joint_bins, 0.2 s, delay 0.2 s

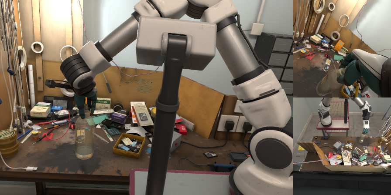R joints -46 36 41 107 -78 69 128, 539 433 953, 12 0 -99, 99 0 12, 23, tips 15 27 124, 21 64 125, 4 67 125, -12 61 122. Camera -179 284 1325, 92 -9 -38, -5 -99 10

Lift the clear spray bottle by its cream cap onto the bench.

128 129 127 129 127 127 129 23 128 128 128 128 128 128 128 128 128 128 128 128
